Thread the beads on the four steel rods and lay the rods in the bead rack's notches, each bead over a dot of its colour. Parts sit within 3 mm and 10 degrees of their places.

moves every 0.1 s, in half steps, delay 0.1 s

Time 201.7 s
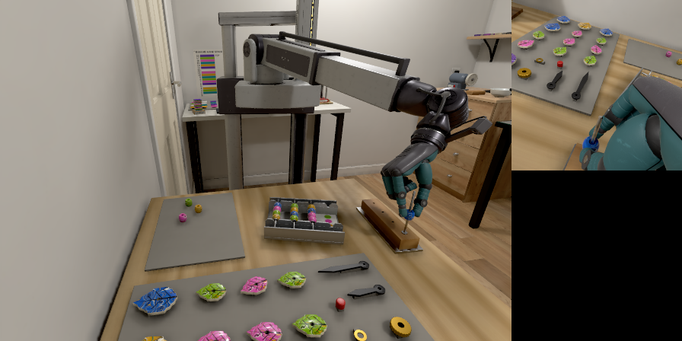C524 R579574361505590457401500489000t515536622i516563622m507532570r492529564l483531556e592525411

R497532499
R498516501
hold
hold
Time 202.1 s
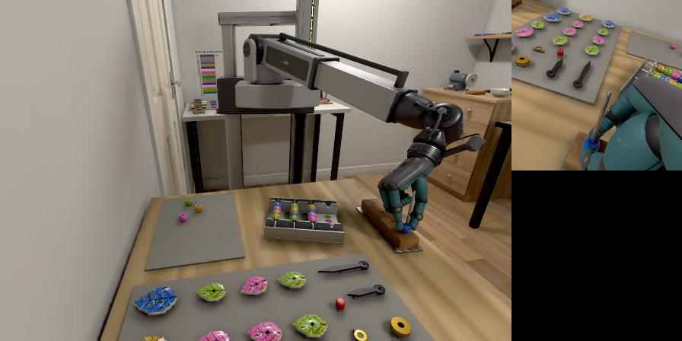C524 R579580361505590457401500489000t515536622i516563622m507532569r492529564l483531556e592532411

R499500498
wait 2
Rt501506498i501495499r500500499
Rt500499500i500499500r500500499l501500500
Ri500501500r499500500l499500500
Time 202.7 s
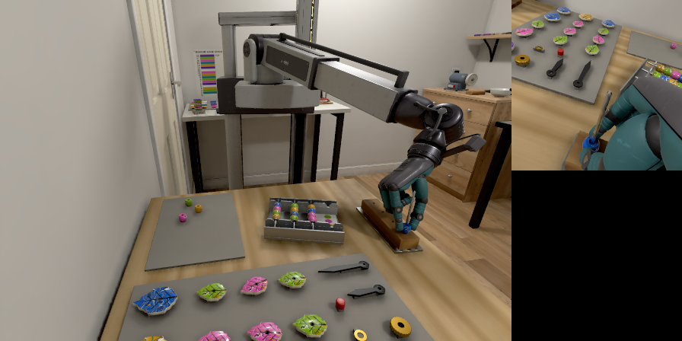C524 R579580361505590457401500489000t515536622i516564622m507532570r492529564l483531556e592532411

Rt500499500r499500500l499500500
Ri500501500r500501500l500500501
Rt500499500r501500500l501500500
Rt500495500i499505501m500500501r500500501l501500501
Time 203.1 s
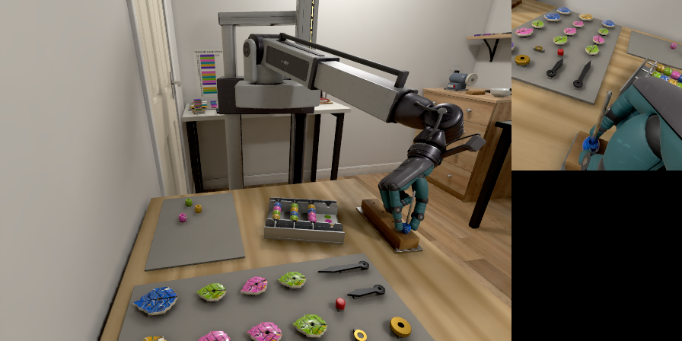C524 R579580361505590457401500489000t515534622i516565623m507532570r492529564l482531556e592532411

Rt500491500i499507501m500500503r500499505l500500506
Ri499505500m500502511r499499506l500500509
Rt500496500i500501500m500501507r499502509l500501510
Rm499503510r499502507l500501505
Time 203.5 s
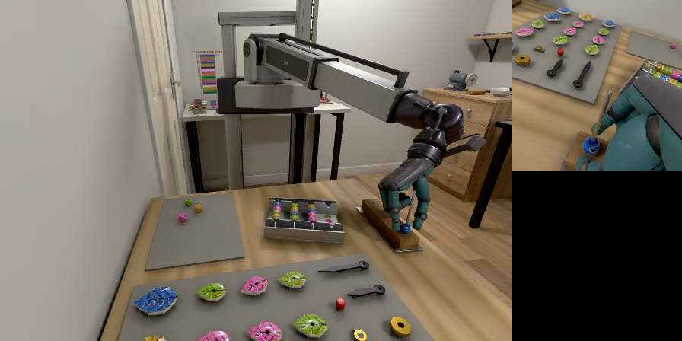C524 R579580361505590457401500489011t515526622i515571623m507533577r492529570l482531563e592532411

Rm499502508r500502505l500502504
R494492507500498500500m500502507r500501503l500501502
R487478521502498499500l500501502
R468472531505494496500l500500503
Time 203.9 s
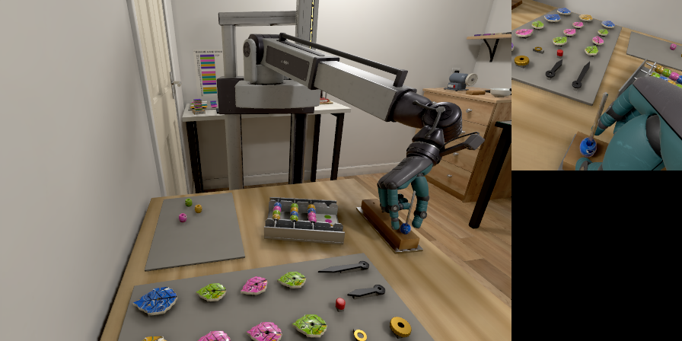C524 R579579363505590457401500488012t515525622i515570623m506536586r491531577l482532568e591531411

R441474534508488494500
R416480532511482491500l500500501
R401488528512480488500l500500501
R393492524510478489500
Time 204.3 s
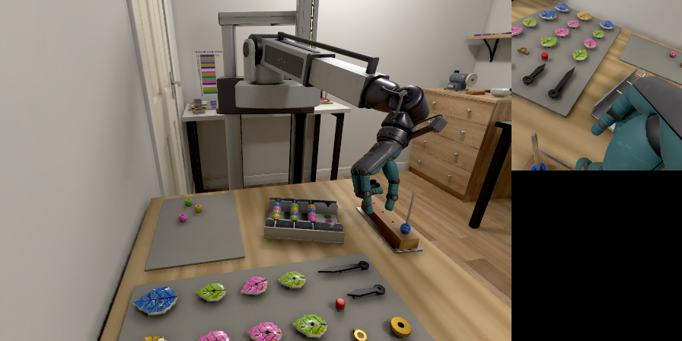C524 R565574370514592464403507478012t515525622i515570623m507536586r491531578l482532570e577524419

R390494523509478490500
R391496525507478491500
R393498524503480492500l501500500
R393498524499480494500
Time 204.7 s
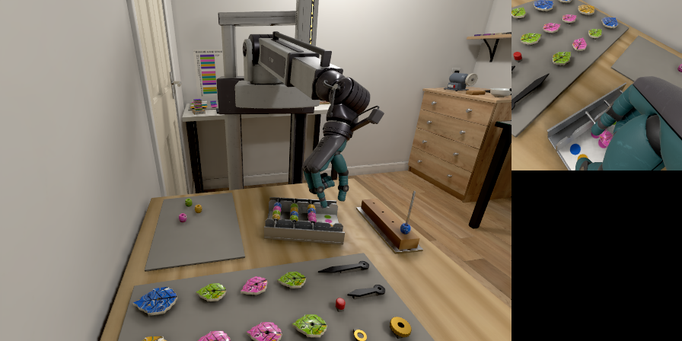C524 R542573376527592473409516463012t515525622i515570623m507536586r491531578l481532570e549520426

R391498525498482494500
R394500526496482495500
R394504526495484498500
R394506528494486501500
